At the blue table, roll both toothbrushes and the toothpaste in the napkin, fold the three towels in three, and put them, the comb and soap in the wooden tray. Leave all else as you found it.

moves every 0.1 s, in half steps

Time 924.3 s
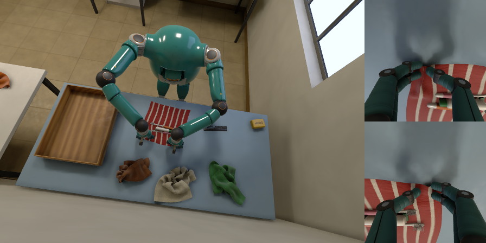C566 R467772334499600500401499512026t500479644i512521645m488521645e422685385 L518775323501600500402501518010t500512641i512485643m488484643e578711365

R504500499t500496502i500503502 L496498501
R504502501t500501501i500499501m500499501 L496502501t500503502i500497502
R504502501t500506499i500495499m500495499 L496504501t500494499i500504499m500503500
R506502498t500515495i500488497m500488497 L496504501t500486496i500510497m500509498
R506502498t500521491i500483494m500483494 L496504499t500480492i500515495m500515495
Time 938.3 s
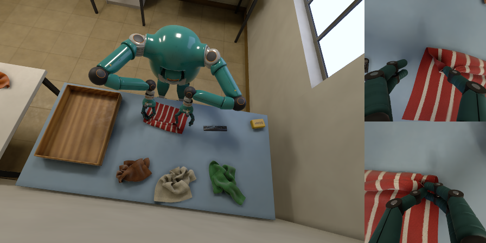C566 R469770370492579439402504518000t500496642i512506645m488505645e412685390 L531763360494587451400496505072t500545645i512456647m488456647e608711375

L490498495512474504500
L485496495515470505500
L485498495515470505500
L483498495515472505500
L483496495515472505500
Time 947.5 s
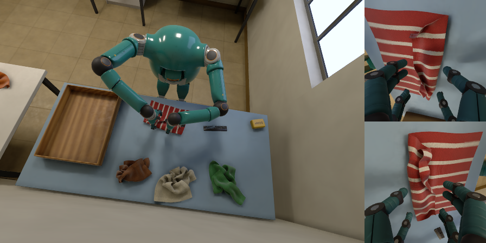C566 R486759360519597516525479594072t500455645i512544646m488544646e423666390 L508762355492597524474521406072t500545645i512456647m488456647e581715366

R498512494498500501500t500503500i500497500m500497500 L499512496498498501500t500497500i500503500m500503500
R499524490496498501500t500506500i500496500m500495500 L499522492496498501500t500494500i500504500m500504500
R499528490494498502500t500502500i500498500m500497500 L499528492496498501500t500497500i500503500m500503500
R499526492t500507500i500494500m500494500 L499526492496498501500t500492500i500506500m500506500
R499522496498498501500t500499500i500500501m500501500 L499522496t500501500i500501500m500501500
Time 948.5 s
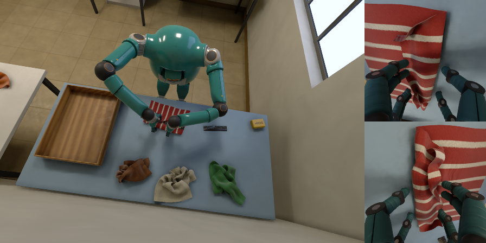C566 R485770358518598514524482596066t500458645i512541647m488541646e425671387 L507771353491597521476518405065t500542645i512459647m488460647e582719368

L500504500
hold
hold
Rt500502500i500498500m500498500 Lt500498500i500502500m500502500
Rt500510500i500490500m500490500 Lt500490500i500510500m500510500
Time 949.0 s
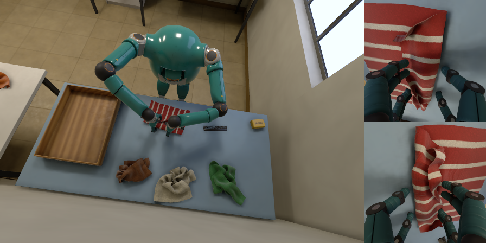C566 R485770358518598514524482596064t500459645i512540647m488540646e425671387 L507772353491597520476518405064t500541645i512460647m488460647e582720368

Rt500512500i500488500m500488500 Lt500488500i500512500m500512500
R500502500t500512500i500488500m500488500 Lt500488500i500512500m500512500
Rt500512500i500488500m500488500 Lt500488500i500512500m500512500
Rt500512500i500487500m500488500 Lt500488500i500512500m500512500
Rt500512500i500487500m500488500 Lt500488500i500512500m500512500
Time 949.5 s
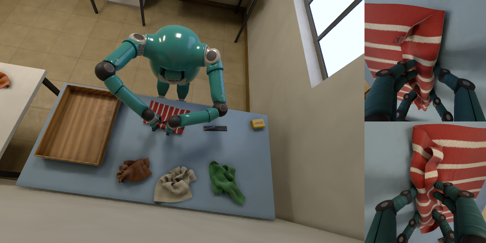C566 R485770358518598513524483596030t500476646i512524648m488522647e425672387 L507772353491597521476518405030t500524646i512475647m488478647e582720368

Rt500502499i500497499m500499499 Lt500497500i500503500m500501500
Rt500507498i500492498m500497499 L501504497t500494498i500507498m500504498
Rt500511497i500489497m500495499 Lt500493498i500508498m500507498
Rt500511497i500489497 Lt500493498
Rm500496499
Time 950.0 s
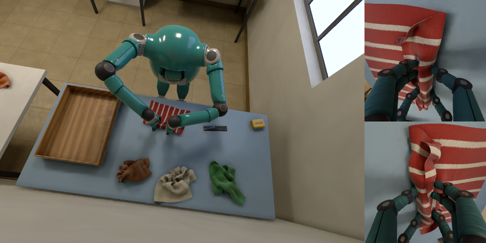C566 R485770358518598513524483596028t500477646i512525648m488518646e425672387 L507771353491597521476518405024t500520645i512478647m488479647e582719368

hold
L499506498
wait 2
L502508499
R500502500
hold
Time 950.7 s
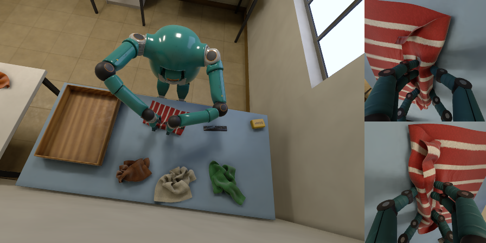C566 R485770358518598513524483595027t500477646i512525648m488518646e425672387 L507771353491597521476518405022t500519645i512480647m488480647e582719368

hold
R499502498 L501510497
R499504498
hold
hold
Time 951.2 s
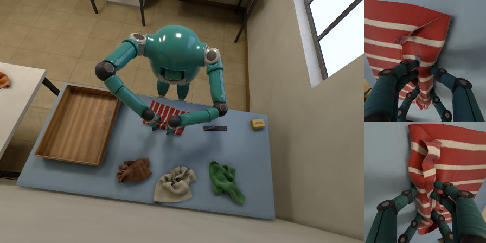C566 R485770358518598514524482595027t500477646i512525648m488518646e425672387 L507771353491597521476518405022t500519645i512479647m488480647e582719368

hold
R500504500 L500510500
hold
hold
hold
hold
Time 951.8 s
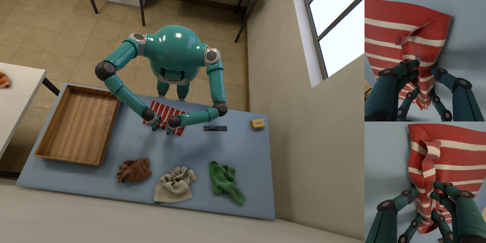C566 R485770358518598514524482595027t500477646i512525648m488518646e425672387 L507771353491597521476518405022t500519645i512479647m488480647e582719368

R501498502490500501500 L501506502491500503500
R499494504480500505500 L501502504481500507500
R500492506477500506500 L503498508477500506500
R500490506477500506500 L503496508477500506500m500506498
R501490508473500507500 L503496508473498507500t500497499i500504499
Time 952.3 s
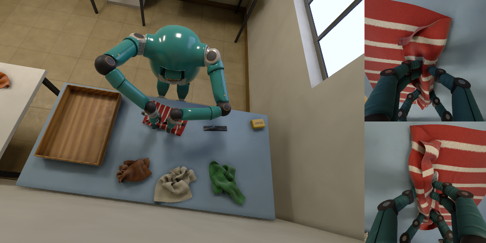C566 R485768359513599495525502597021t500481645i512521647m488516646e427663389 L507770354486599503475499403013t500515644i512485645m488485646e587719368

R501496510472498510500t500507498i500491498m500498500e534452511 L503500509471498508500t500497499i500503499m500504499
R502500512472498510500e531464508 L504500511469500509500i500502500
R500500511471498508500e520482503 L503498509469500509500t500498500
R500500511469498509500e508500497 L501498510469498509500t500498500i500501500m500502500
R501500510468500507500t500504499e506508494 L501500510469498509500i500501500
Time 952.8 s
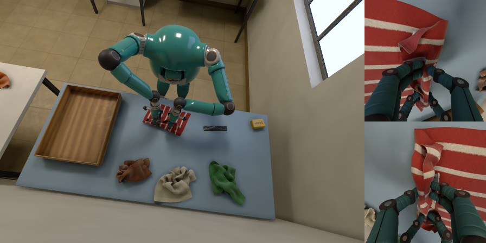C566 R486767361506594467522531593015t500484644i512516646m488515646e434655391 L508769356479594473478469408006t500512643i512488645m488488645e594720371

R503500508468500507500 L502502512471500508500t500498500m500502500
R502500506469498509500m500499500 L503502509471500508500i500501500m500502500
R502502506469498509500i500497500e510536480 L503502509468498507500t500498500
R503502508467498508500t500502500m500499500e506550475 L503504509468498507500i500501501m500502500
R503502508467498508500t500502500m500499500e512560473 L501504510469500509500t500498500
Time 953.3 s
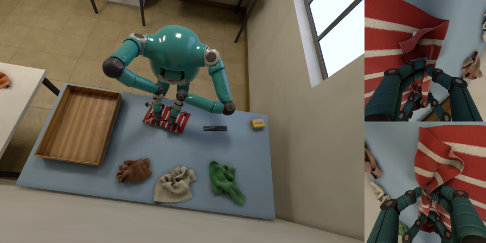C566 R486767363501580440517559579011t500486644i512514646m488514646e436663386 L509769358474581447481442421001t500509643i512492644m488491645e596724373

R504502505468500507500i500498500m500498500e514558474 L501502508471500508500e506514506
R504502505476500504500t500502499i500497499 L502504506477498506500t500500501e499522509
R501500502486500503500t500502499e509532490 L501502502484498503500t500501501m500500501
R499502503491500503500t500503499m500498499 L498502505491500503500i500497501
R499502503491500503500i500498499e506526492 L484502514491504503500e473452471
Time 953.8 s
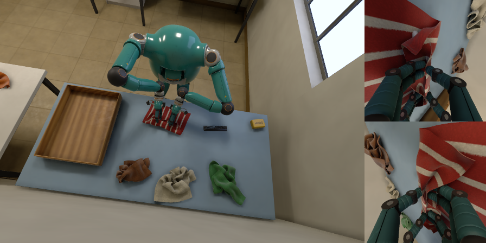C566 R486767364498569427515572568006t500489643i512512645m488512645e439674382 L508769360470569434485428432000t500509644i512493644m488491646e597729375

R501502502489498504500t500502500i500498500e506528492 L484504516491504503500e444380443
R501502502488498502500m500499500 L504504499490498501500t500501501i500497502e432340446
R500502500490500501500t500501500m500499500 L505508502494496502500e403338464
R501502502491500503500t500502500i500499500m500498500 L500510513496498501500m500499500e361342485
R501500502488500502500i500499500 L515502495491496499500e342344515
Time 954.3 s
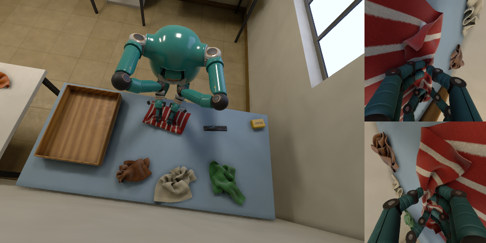C566 R487767364497561421513579560003t500491643i512510645m488510645e443680380 L506770362467561428486422439002t500510645i512492645m488491646e572690364

R499502503488500502500t500501500m500499500 L520500484487494498500e353382533
R500500500489500504500 L511498490487494500500e369428542
R501502502491500503500t500499501m500500501 L507500495490496501500t500504500i500496500m500496500e393456540
R501500502t500498501i500501501m500501501 L504496494i500496501m500497501e438470528
R498502501498500501500 Lt500503500e481490511
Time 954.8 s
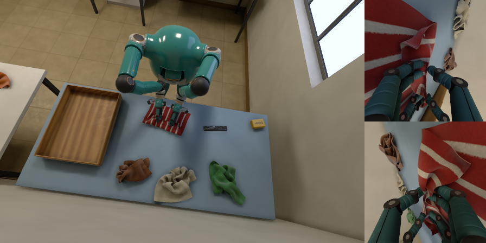C566 R487767364496554416512584554003t500490644i512509645m488510646e447684379 L509769360469554422488416446007t500513645i512489646m488488646e541671373

hold
R502500499 L500500500500500500500
hold
Rt500499501
hold
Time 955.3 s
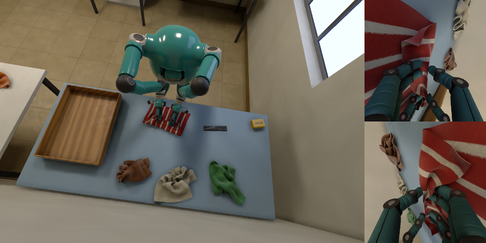C566 R487767364496554416511584553004t500489645i512510646m488510646e447684379 L509769360469554422488416446010t500514645i512487647m488487647e541670373

hold
hold
hold
hold
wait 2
R500498500i500502501m500501501 L501498504t500506500i500494500m500494500
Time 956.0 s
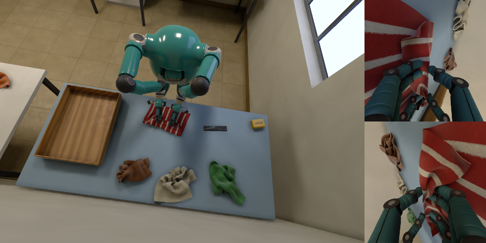C566 R487767364496554416511584553005t500488645i512510646m488510646e447684379 L509769360469554422488416446010t500514645i512487647m488487647e541670373

R499496503t500497500i500505501m500504501 L502494506e514502493
R499494504t500493500i500508500m500507500 L501490508e520502491
R501494504t500496500i500504500m500504500 L501490510t500503500i500497500m500497500e518502491
R501490510502498495500t500489500i500512500m500510500 L503486516501498497500t500510500i500490500m500490500e512500498
R498492520506498494500t500483500i500517500m500517500 L505488521504498494500t500514500i500486500m500485500e512494498
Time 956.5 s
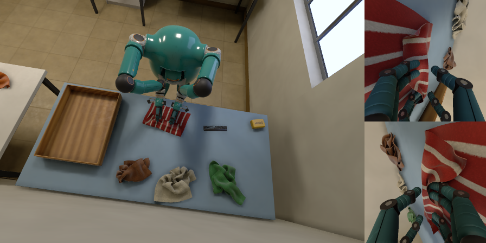C566 R487765366497555416512583554018t500482645i512517646m488517646e446683379 L510766363470555422488417446025t500522645i512479647m488480647e545671371

R498490524506498494500t500484500i500516500m500516500 L504488522504498494500
R506496528506496494500e529468503 L507492521504498494500
R505492521504496494500e611406520 L507486519502498495500e490480508
R498494511502500499500e613412526 L504488522504498494500e426446556
Re552460516 L505492513e400432578
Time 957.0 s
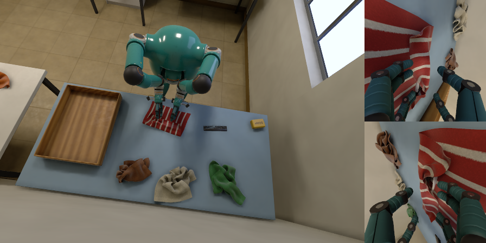C566 R488763371502558419514580558050t500466645i512532646m488533647e461668383 L511763369474560424485420442049t500534645i512468647m488467647e539663376

L503496503501498497500e443462550
Le488492513
L503500497500498500500
R502500499
hold
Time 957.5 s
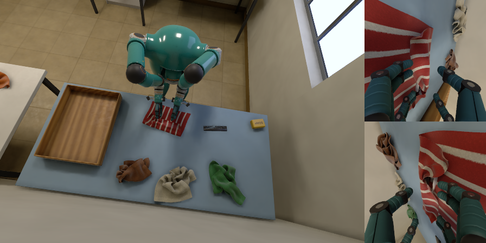C566 R487763371502559419515580558050t500466645i512533646m488533647e462668384 L512762369475560424485420442049t500534645i512467647m488467647e531659383

hold
hold
L500500500
hold
hold
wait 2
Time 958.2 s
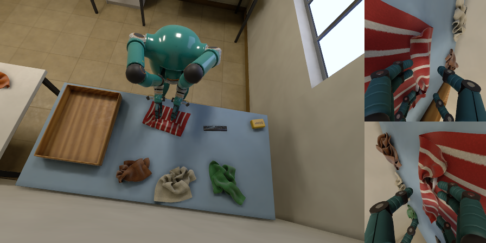C566 R487763372502558419515580558050t500466645i512533646m488533647e462668384 L511762369475560424484420442049t500534645i512467647m488467647e531659383

hold
R498492494513500500500e500452519 L501494496511500496500e512464517
R497484491525498498500e491410539 L502488493521500493500e544440512
R495478493529498498500e454416539 L504482492525502491500e576442499
R495480493529498498500e421442530 L504484492526502491500e587452495
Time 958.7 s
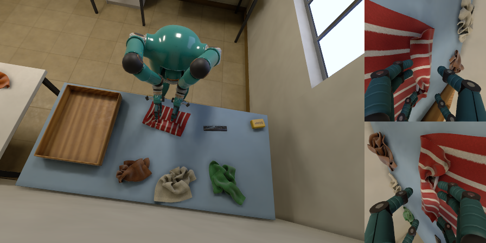C566 R486761370503569428514571569050t500466645i512533646m488533646e458654389 L512760368478570432481429433050t500534645i512467647m488467647e540649384

R497480491529498498500e413458529 L501484491526502491500e582460499
R495482493529496498500e421468530 L502486495525504491500e573468502
R497484497524488502500e440474528 L506488498521512488500e561474504
R497488503522480507500e455482522 L508492499516520486500e551480505
R496490508519478510500e465484521 L513492500514524485500e541482509
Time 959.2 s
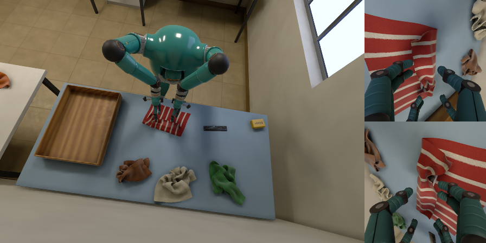C566 R485756370506585447506552585050t500466645i512533646m488533646e439645396 L513757367481585450467447422050t500534645i512467647m488467647e558641385

R496492512518478509500e472486518 L515492501514524485500e536480513
R495492515518478509500e476486517 L518492504514526485500e529480515
R495490517517478511500e480488516 L519494506514526485500e521478518
R497492520517476511500e483492512 L521496505516524484500e511480519
R495494521519476510500e482496510 L521496505516524484500e504478522
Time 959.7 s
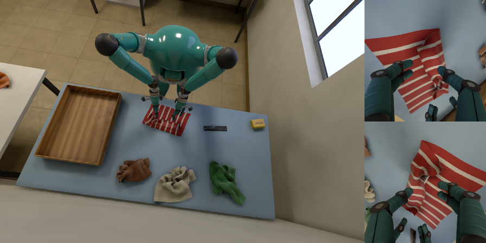C566 R484754375507593464482537591050t500466645i512533646m488533646e433642401 L519756368484593467442464427050t500534645i512467647m488467647e566636389

R495494521519478510500e481500507 L519494506514524485500e497480522
R497496520519478510500e479508501 L519496506514526485500e501488515
R498496520518476509500e478514497 L518498504514526485500e516500498
R498498520518476509500t500499500i500501500m500501500e476520493 L517500505512526485500t500501500i500499500e536516483
R498502518513474508500e473526490 L518502509511528488500e551524476
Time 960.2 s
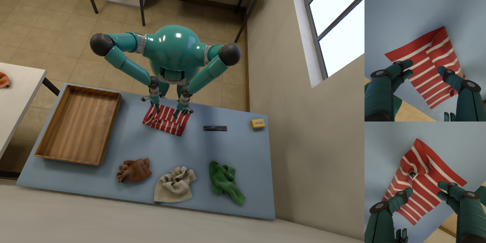C566 R483753381504598481459519589050t500466645i512533646m488533646e427645401 L524755370492598482423482439050t500534645i512467647m488467647e570634391

R498502518508470506500e471528491 L519502510507532491500e555528476
R498502520506468504500 L517500511504534494500i500499500e555528481
R499504522506470504500 L517504513504534494500e548530481
R499504522506470504500 L519504512504534494500e549530483
R498502520505468502500 L519504510505532496500e546530486
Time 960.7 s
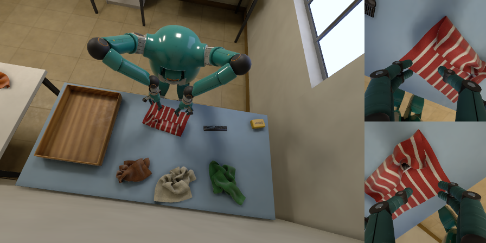C566 R482754386503599488437512577051t500465645i512533646m488533646e423649400 L529755373494599489408490463051t500535645i512466647m488467647e584642385

R498504520507468502500 L517506513505532496500e542532487
R498504520508470504500 L515506514504534494500e536532487
R500504519506470504500 L515506512504534494500e530534487
R500504519506470504500 L515506512504532494500e530528489
R500504517506470504500 L514504510504532494500e519520493
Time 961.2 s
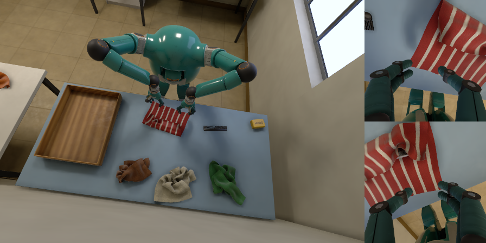C566 R482755392502600495415505553051t500465645i512533646m488533646e422650399 L534757377496600496400496496051t500535645i512466647m488467647e594651382

R501504515505470502500 L512504509504532494500
R500504513507470502500 L509504507504532494500
R499504509508470504500 L508504506504530494500
R499502504503482503500 L505502502503518497500
R501500502
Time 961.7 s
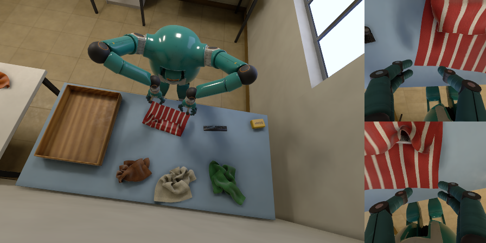C566 R482756395500600500405500530051t500465645i512533646m488533646e423652397 L536758379500600500403500523051t500535645i512466647m488467647e595653381

hold
L500500500500500500500
hold
R501502502 L501502502
R501514508500502500500 L498514507500498500500
R502528516501504502500 L496528514499498498500
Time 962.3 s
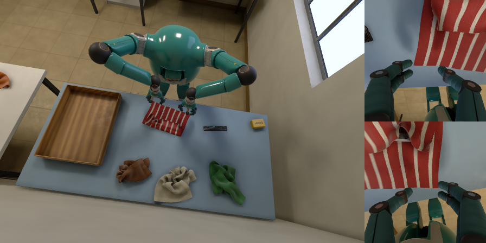C566 R482758396499600500405499531051t500465645i512533646m488533646e423652397 L536760380500600500402500522051t500535645i512466647m488467647e595654381

R503538520501506502500 L496538518499498498500
R501542521501506502500 L496540518499496498500e464514481
R500538519501506502500 L497538516e471512483
R501532515498506501500 L498532511499498498500
R500526506e517510488 L500524506
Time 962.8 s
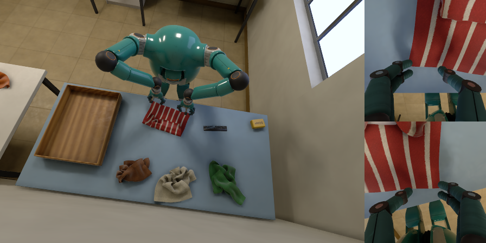C566 R482768401498600500407498536051t500465645i512533646m488533646e430658391 L535770384502600500402502520051t500535645i512466647m488467647e587658376

R501520502500502500500e514510491 L501518502500498500500
R502514499 L500514500
R500512500 L500512500
R500510500 L500510500
R500508500 L500508500
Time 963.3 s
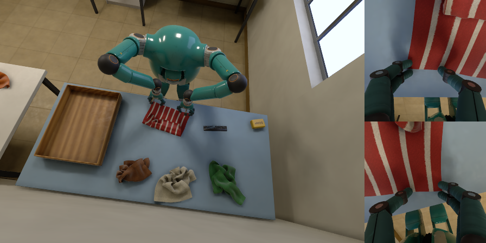C566 R482772401498600500407498537051t500465645i512533646m488533646e432661389 L535773385502600500402502519050t500534645i512466647m488467647e585660374

R500504500
hold
Lt500502501
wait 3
R500504500t500499500
R500506500
Lt500503501
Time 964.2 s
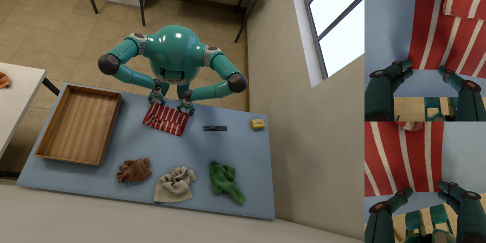C566 R482772401498600500407498537051t500466645i512533646m488533646e432661389 L535773385501600500402501519051t500534645i512466647m488467647e586661374

hold
hold
R502506499 L500506500t500500501i500501499m500502499
Rt500507499i500495499m500495499 L497506499t500494499i500505499m500505499
R503506497t500514497i500489498m500489498 L496506499t500486497i500511498m500511498
R503506497t500522494i500483496m500483496 L496506501t500479494i500516497m500516496
